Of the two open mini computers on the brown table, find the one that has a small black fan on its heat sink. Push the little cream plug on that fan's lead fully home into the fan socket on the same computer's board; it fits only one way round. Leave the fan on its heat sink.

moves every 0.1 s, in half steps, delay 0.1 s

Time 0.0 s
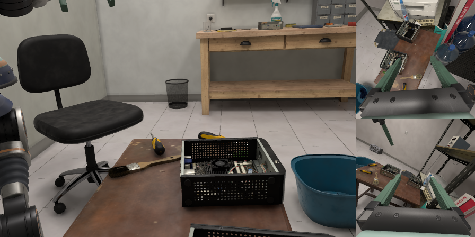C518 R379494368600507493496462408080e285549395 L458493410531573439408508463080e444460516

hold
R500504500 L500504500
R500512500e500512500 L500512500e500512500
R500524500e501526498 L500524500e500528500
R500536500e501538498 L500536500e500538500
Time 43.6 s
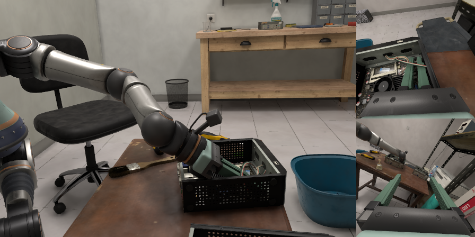C518 R379535369600507493496462408080e285590395 L540584385583556492489501401008e463542455

L495498497504506501500
L496498499
hold
hold
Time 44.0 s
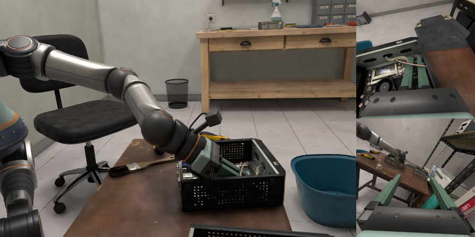C518 R380535368600507493496462408080e285590395 L539584385582556491486504401009e463541456

hold
L498498501500502500497
hold
L500500500501500502500
hold
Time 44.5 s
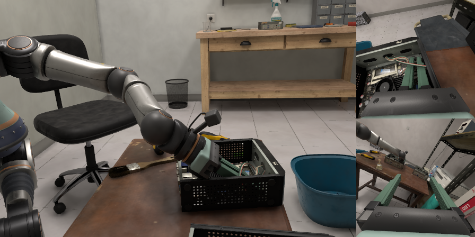C518 R380535368600507493496462408080e285590395 L539584385582556490486504401007e463541456

L499500498
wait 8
L500500500500500500505
hold
hold
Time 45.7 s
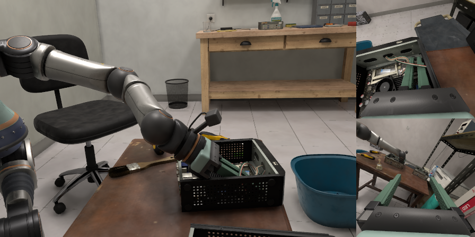C518 R379535369600507493496462408080e285590395 L539584385582556490486504401008e463541456

hold
L500500500502500501495
hold
hold
hold
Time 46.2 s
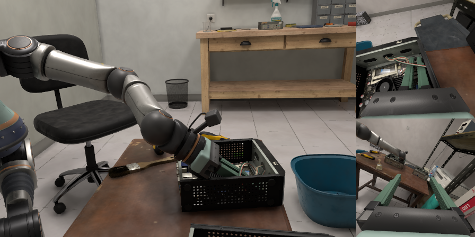C518 R379535369600507493496462408080e285590395 L539584385582556491486504401007e463541456

hold
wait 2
L499498498500500500505
hold
hold
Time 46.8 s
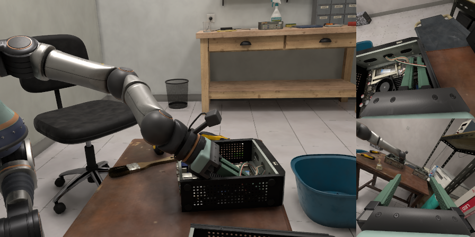C518 R380535369600507493496462408080e285590395 L539584385582556491486504401009e463541456

hold
L498498501500500500495
hold
hold
hold
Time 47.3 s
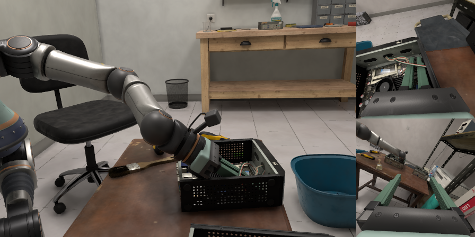C518 R380535368600507493496462408080e285590395 L539584385582556491486504401007e463541456

L500498500501500502505
hold
hold
L500498500500500500500
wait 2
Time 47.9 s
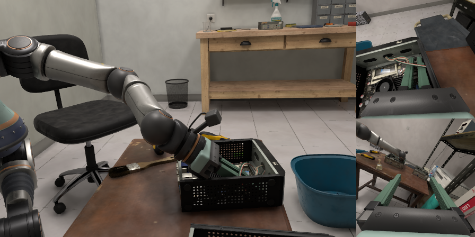C518 R380535369600507493496462408080e285590395 L539584385582556490486504401009e463541456

L500500500500500500497
hold
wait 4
L500498500
L500498500501500502505
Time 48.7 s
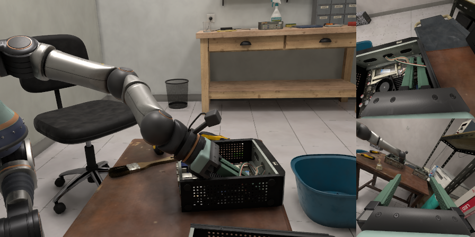C518 R379535369600507493496462408080e285590395 L539584385582556491486504401007e463541456

hold
hold
L498498501500500500497
hold
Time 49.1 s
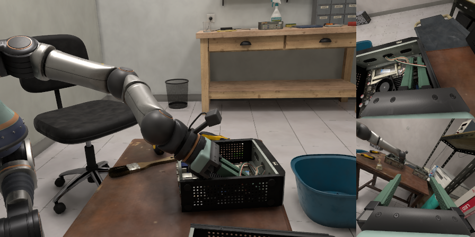C518 R380535368600507493496462408080e285590395 L539584385582557491486504401009e463541456

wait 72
L498498499
hold
hold
L498498499500500500503
hold
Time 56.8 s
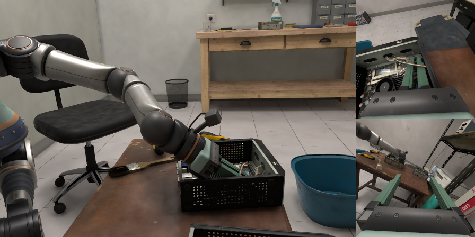C518 R380535369600507493496462408080e285590395 L539584385582556491486504401007e463541456

L499498498
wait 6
L498498501
L498496501
L500500500
hold
hold
hold
hold
hold
L500498500501500502503
hold
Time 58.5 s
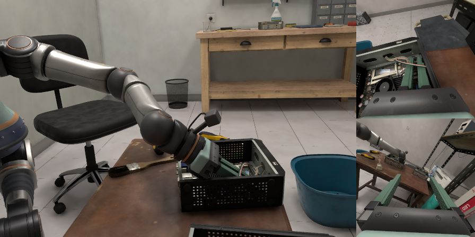C518 R379535369600507493496462408080e285590395 L539584385582556490486504401008e463542456

hold
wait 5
L500498500502500499504
L500498500502500499504
L498498501500500500503
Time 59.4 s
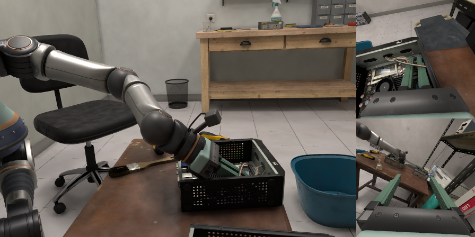C518 R380535369600507493496462408080e285590395 L539584385582556491486504401009e463541456

L498498501500500500503
L498500501501500502495
L498498501501500502495
L498498501500500500495
hold
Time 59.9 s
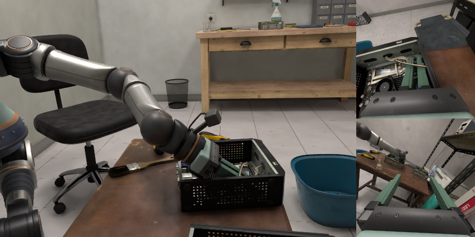C518 R380535368600507493496462408080e285590395 L539584385582556491486504401007e463541456

hold
L498498501501500502503
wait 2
L498500499
hold
